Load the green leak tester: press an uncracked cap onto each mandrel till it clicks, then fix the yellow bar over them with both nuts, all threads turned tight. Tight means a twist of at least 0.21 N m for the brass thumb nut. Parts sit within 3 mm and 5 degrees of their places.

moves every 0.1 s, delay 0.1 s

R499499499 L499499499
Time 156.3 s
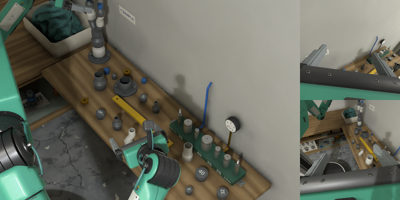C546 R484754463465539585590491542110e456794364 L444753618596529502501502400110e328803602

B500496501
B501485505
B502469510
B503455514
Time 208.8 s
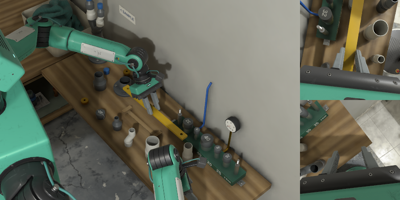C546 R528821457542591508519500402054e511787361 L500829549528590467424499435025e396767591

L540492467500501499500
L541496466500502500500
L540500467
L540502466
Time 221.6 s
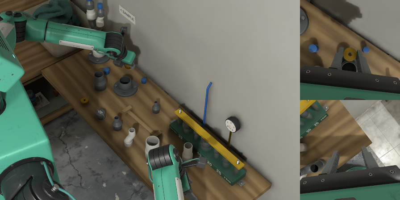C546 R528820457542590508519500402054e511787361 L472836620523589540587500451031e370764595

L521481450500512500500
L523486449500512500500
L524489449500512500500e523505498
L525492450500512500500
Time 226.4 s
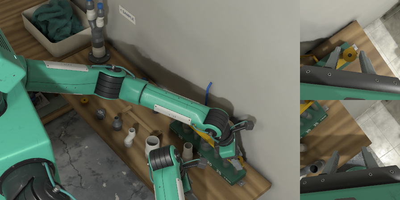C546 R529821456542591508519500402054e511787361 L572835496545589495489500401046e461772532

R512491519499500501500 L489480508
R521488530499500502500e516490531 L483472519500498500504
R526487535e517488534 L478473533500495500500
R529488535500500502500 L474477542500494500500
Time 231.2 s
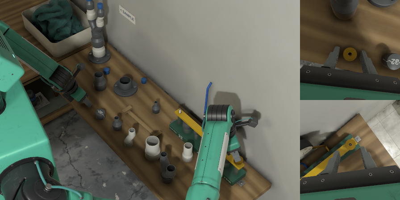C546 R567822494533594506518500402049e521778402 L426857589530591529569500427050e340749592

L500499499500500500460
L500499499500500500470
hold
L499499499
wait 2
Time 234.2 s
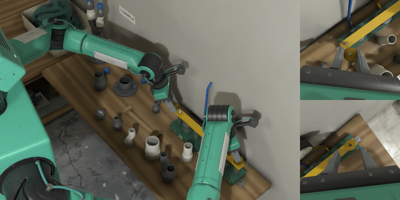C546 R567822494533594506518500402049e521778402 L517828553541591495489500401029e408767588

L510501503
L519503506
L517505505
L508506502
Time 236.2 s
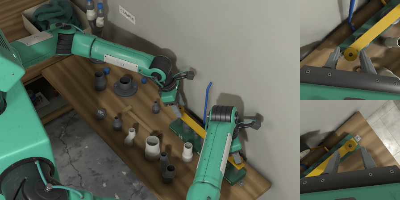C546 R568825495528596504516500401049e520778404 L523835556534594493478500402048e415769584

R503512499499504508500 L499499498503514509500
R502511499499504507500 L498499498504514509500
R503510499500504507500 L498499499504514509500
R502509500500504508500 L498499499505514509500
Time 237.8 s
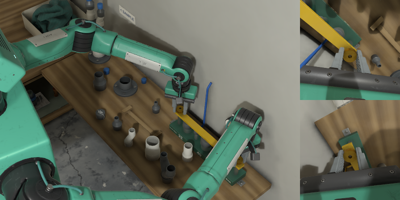C546 R571836494500600500405500468029e515781419 L522836556500600500408500540029e434759576

R500499501500558500500 L500499499500557499500
R500499501501553500500 L500499499500553499500
R501499501501534500500 L500499499500534499500
R501499501501513500500 L500499498500513499500
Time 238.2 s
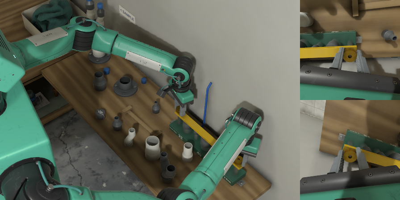C546 R571836494500600499410500543029e513783421 L522836556499600500463500593029e435757576

R501499501501503500500
hold
R501499501501500500519 L500499499500500499519
hold
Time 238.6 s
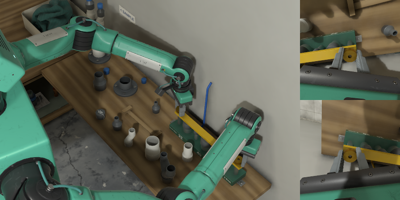C546 R571836494500600499412500548029e513783421 L522836556499600500468500595029e435757576

R500499500501496500500 L500499500500495499500
R499498499500477500500e500497503 L499498500500476500500
R498498499500456499500 L498498500500456500500
R498498500500445499500 L498499499500446500500
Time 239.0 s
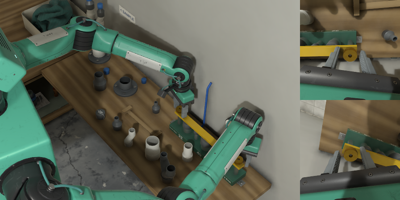C546 R571836495500600500404500528048e513783422 L523836556500600500447500585048e435757577

R500498499500443499500 L499499500500443500500
R500498498500444500500 L500499500500443500500
R499499498500443500500 L499499499499443500500
R499499499501443500500 L499499499499443500500
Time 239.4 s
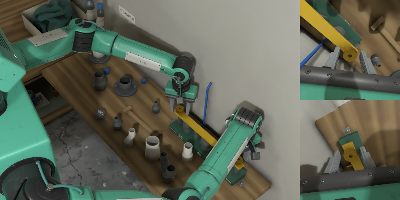C546 R571836495500600500415500447048e516780419 L523836556500600500402500518048e434759576

R499499499501444499500 L499499500500443500500
R499499499500444499500e502493502 L499499499500444500500
R499498500500450499460 L499499499500451500460
R498498500500489500460 L499499499500489500460
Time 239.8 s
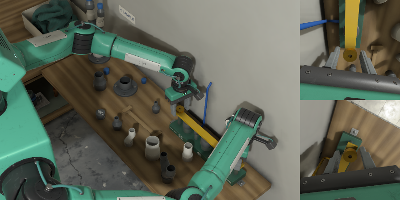C546 R571835495500600500480500402044e518777418 L522836556500600500420500441047e434761576

R499499499500531500466 L499499499500531500462
R499499500500553501500 L499499499500553500500
R499499500501558501500 L499499499501557500500
R499499500500558500500 L499499499501557500500
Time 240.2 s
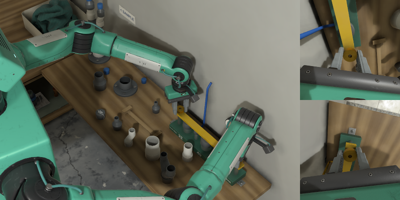C546 R571835494500600500442500418031e517778418 L522836556500600500402500479031e434760576

R499499500500558500500e492508509 L499499499500557499500
R500499500500557500500 L499499499500557499500
R500499500500558501500 L499498499500557499500
R500499500501558500500 L499498499500557499500
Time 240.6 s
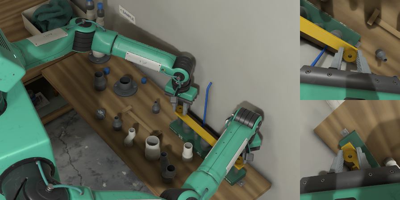C546 R571835494500600499401500488031e515781420 L522836556500600500419500558031e435758576

R500499500501551500517 L499498499500550500517
R501499500501511500500 L499498499500510500500
R500499500500470500500 L499498499500468500500
R499499499500448499500 L499499499500447500500
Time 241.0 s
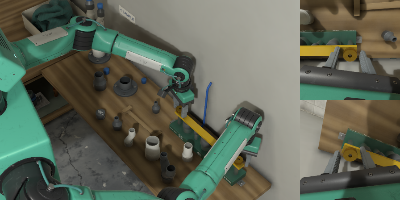C546 R571836495500600500404500527048e513783421 L522836556499600500447500585048e435757576

R499498499500443499500e505493500 L499499500500443500500
R499499498500443500500 L499499500500443500500
R498499500500443500500 L499499499500443500500
R499498499501443499500 L499499499500444500500
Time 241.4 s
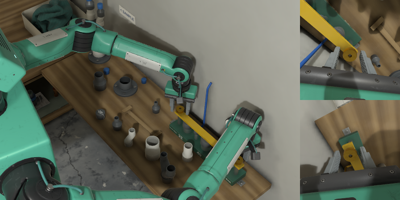C546 R571836495500600500415500447048e515780420 L522836556500600500402500518048e434759576

R499498499501444499500 L499499499500444500500
R499499498500444500500 L499499499500444500500
R499499500500451500460 L500498499500451500460
R499499500500490500460 L499499500500489500460
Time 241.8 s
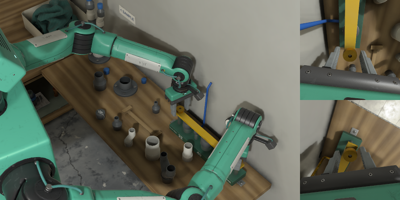C546 R571835495500600500481500402047e518777417 L522836556500600500420500440046e434761576

R499499499500532500462e495505507 L499499500500531499464
R499499500500552500500 L499499500500552499500
R499499500500557500500 L499499500500557500500
R499499500500558500500 L499499500501557500500
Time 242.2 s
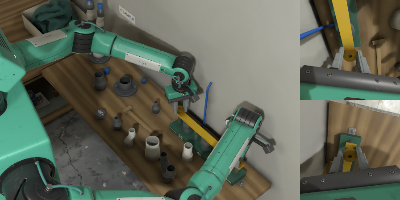C546 R571835494500600500442500418030e517778418 L522836556500600499402500479029e434760576

R500499500500558500500 L499499500501557499500
R500499500501557500500 L499499500500557499500
R500499500501558500500e492507510 L499499500500557499500
R500499500500558500500 L499499500501557499500
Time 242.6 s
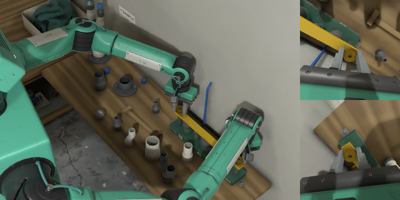C546 R571836495500600500401500488030e515781419 L522836556499600500419500558029e435758576

R500499499500554501500 L499499500501553499500
R500499499500534501500 L499499500500534499500
R500498499500514500500
hold
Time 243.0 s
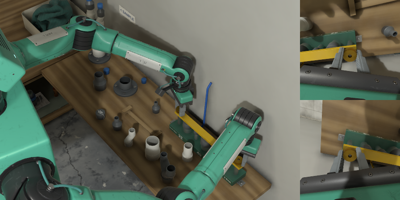C546 R571836495500600500412500547029e512784422 L522836556499600500467500594029e435756576

hold
R500498500500500500519 L500499499500500499519
R500498500500496500500 L500499499500496499500
R499499500500477500500 L499499499500477500500
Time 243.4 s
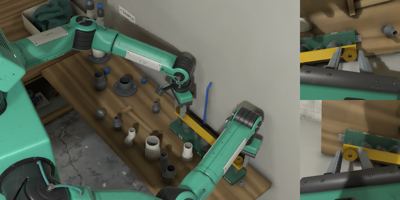C546 R571835495500600500412500548047e512783422 L523836556500600500467500594048e435756576

R498500499500456500500 L499499499499456500500
R499499499500446500500 L499499499499446500500
R499498499501444500500 L499499499500443500500
R499498499501444499500e504494499 L499498500500443500500
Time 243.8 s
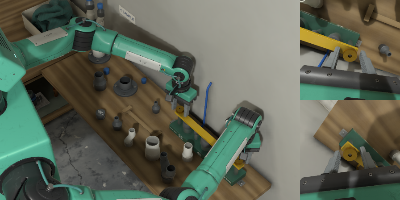C546 R571835495500600500401500487048e514781421 L522836556500600500418500557048e435758576

R499499499500443499500 L499499499500443500500
R498499499500443499500 L499499499500444500500
R499498499500443500500 L499499499500443500500
R499499499500443500500 L499499499500443500500
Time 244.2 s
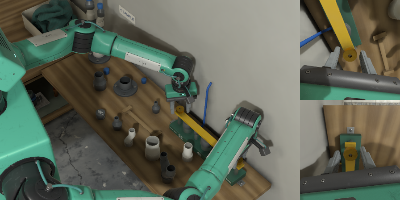C546 R571835495500600500444500417048e517778419 L522836556500600500403500477048e434760576

R499499499501451499460 L499499499499451500460
R499499499501489500460 L499499499500489500460
R499499499500532501460 L499499500500531500460
R499498500500553501500e493507510 L500498499500553500469
